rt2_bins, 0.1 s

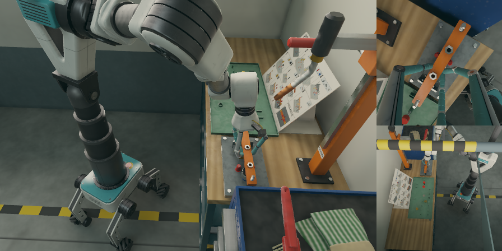R 117 -648 869, 4 -19 -98, -44 88 -18, 21, tips 0 -24 198, 4 12 195, -4 12 194. Base. Camera -467 -714 1583, 61 32 -72, 48 -88 2

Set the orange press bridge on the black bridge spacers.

0 128 128 128 128 128 128 238 128 117 133 139 135 135 116 135 134 128 128 128
